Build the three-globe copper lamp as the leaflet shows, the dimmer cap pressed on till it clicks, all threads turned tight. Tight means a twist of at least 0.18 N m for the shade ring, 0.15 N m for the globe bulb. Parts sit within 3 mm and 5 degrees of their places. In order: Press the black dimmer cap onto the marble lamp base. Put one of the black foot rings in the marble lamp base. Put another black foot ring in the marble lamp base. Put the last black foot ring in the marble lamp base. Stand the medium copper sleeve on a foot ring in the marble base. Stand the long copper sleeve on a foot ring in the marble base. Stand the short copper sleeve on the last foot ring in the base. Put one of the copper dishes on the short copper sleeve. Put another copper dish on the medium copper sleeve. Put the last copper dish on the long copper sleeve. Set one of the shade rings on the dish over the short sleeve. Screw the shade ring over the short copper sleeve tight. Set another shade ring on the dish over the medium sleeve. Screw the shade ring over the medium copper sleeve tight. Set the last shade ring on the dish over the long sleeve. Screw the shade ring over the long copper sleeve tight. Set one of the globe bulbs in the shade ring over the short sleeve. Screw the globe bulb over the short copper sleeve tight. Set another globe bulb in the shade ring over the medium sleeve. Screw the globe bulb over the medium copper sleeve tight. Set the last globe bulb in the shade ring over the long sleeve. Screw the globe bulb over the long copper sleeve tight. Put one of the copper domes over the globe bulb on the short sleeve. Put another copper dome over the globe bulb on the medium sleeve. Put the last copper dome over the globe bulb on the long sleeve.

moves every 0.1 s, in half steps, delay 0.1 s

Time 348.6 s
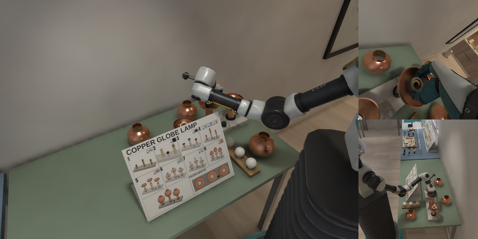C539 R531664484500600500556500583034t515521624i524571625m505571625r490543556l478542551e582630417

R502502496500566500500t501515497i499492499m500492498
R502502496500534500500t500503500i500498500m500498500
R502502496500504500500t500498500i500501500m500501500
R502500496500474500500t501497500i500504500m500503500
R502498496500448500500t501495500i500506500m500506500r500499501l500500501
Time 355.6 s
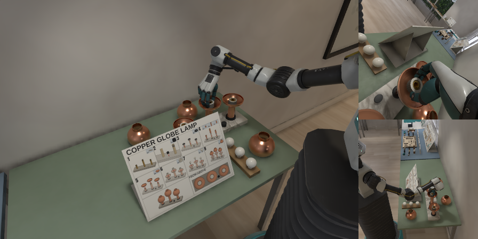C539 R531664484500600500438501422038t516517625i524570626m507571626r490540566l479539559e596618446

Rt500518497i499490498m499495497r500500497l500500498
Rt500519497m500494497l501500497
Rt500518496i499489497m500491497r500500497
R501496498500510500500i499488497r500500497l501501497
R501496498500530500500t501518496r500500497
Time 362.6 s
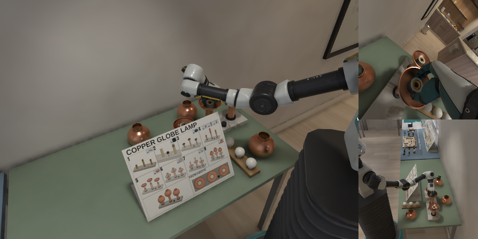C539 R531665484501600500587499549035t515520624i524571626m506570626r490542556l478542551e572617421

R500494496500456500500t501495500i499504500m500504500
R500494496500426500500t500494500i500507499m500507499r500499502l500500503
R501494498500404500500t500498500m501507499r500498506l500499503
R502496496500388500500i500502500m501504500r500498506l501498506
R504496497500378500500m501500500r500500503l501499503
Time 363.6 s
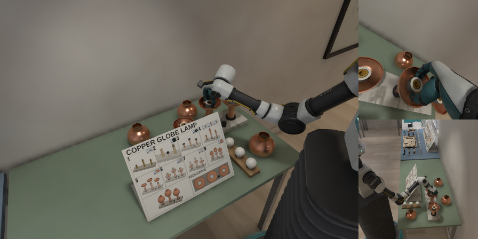C539 R531664484501600500457501590048t515515624i524578626m507578625r490540564l478540558e605642421

R499496497499380502500r500500502
R499494497497382501500
R501494498497388501500l501499501
R501494498497392501500
R501496498497394501500
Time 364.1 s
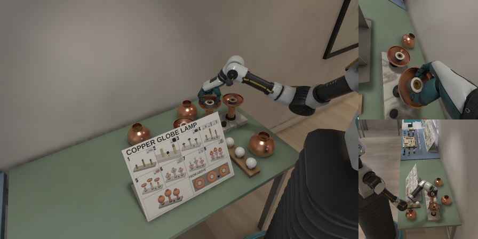C539 R531664484502600501401501512048t515515624i524578626m507578625r490540566l478540559e619635440

R501494498496394500500
R500494500496398500500t500505500i500494500m500495500
R499494497497414501500
R498496495499434502500t500505500i500494500m500495500
R503498495500464500500t500499500i500493500m500495500
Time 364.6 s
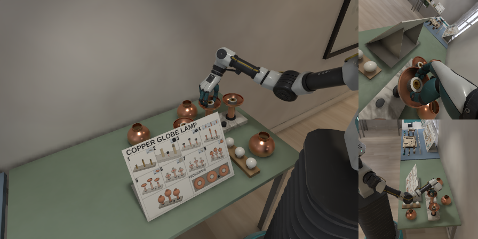C539 R531664484501600500426501433040t515519624i524574626m507575625r490540566l479539559e602621446

Rt499499500m500495500
Ri500498499m500495500
Rt500507499i500496499m499499500
Rt501516497i499492498m499496498r500500497l500500498
Rt501524495i499487497m499491497l501500497
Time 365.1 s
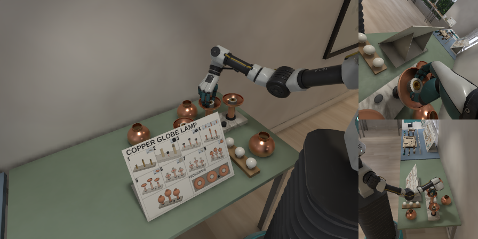C539 R531665483501600500437501422037t516518624i524570626m506571626r490540566l479539559e596618446

Rt501524494i498486496m500490496r500500497
R501496498500514500500i498485496m500489496r500500497l501501497
R501498498500536500500r500500497
R501498498502564501500r500500497l500500498
R501498498502588501500r500501497l500500498
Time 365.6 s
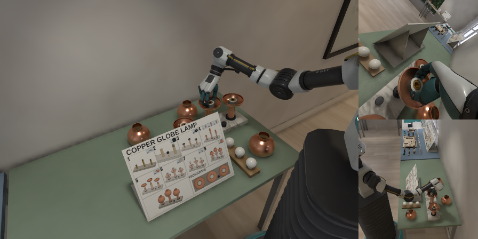C539 R531665484501600500426501433035t516520624i524569626m506570625r490540561l479540555e600620446

R503498499502600501500
R501498498500606500500t502523494r500501497l500501498
R501498498502606501500
R501498498502610501500
R502498496502616501500r500501499l500501499
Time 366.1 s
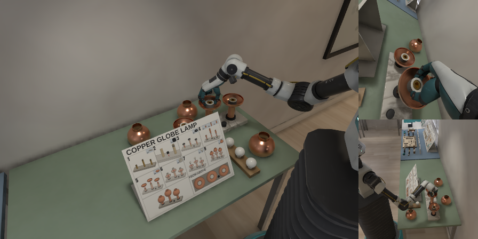C539 R531665484501600500401501511034t515520624i524569626m506571625r490541557l478541552e618633441

R502498496502620501500
R504498497503622499500
R504498497501624498500t503522494r499501499
R502498496501628498500
R502498496501630498500
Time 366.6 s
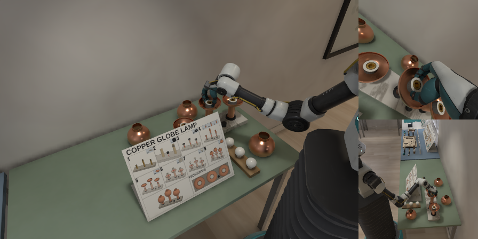C539 R531665484500600499457500590035t516520624i524569626m506571625r490542556l478542551e608643423

R503498495501634498500
R503498495501630498500
R501498494502622496500
R501496494499614497500
R501496494499596497500
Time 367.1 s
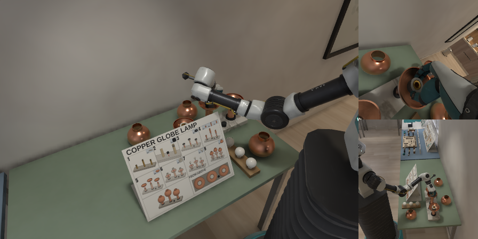C539 R531665484500600501559500581035t516520624i524569626m506570625r489542556l478542551e584632417

R501496494498576499500t502519496i498487497m500490497
R501496494500546500500t501508499i499495499m500496499
R501496494500516500500t500499500i500501500m500501500
R501496494500484500500t500497500i500503500m500503500
R500494496498458499500t500496500i500504500m500504500
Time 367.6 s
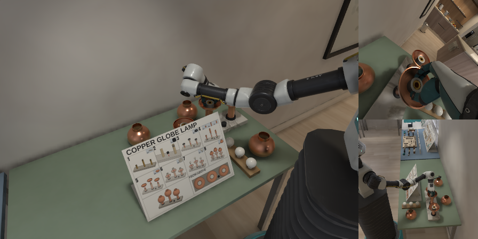C539 R531665484500600501587500549038t516519624i524571626m507572625r489542556l478542551e572617421

R500494496500430500500t499495500i500508500m500506500r500500503l500499501
R501492498500406500500t499498500i499507499m500504500r500499504l501498505
R502494496500390500500i499503499r501497504l500499504
R503494499500378500500t500501500r500499505l500499503
R503496499500372500500i500499500r500500504l500500502
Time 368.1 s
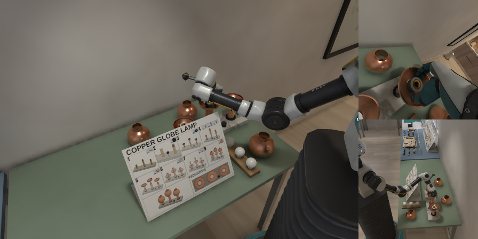C539 R531664484500600500535500594048t515515624i523579625m507578625r490540560l478540555e585633416

R503496499500368500500r500500504
R501496498500370500500r500500502l501500502
R499496497499374502500r500500502
R499496497499378502500l500500502
R499496497499378502500l500500502
